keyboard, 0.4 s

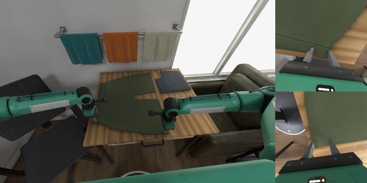R 160 616 295, 0 100 1, -10 -1 99, 50. L -275 618 367, 0 100 0, 9 0 -100, 50. Base. Head -6 46. Camera 1449, 0 72 69, 100 0 0

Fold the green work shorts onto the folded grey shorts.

R> f6 L> d1 f6 s1
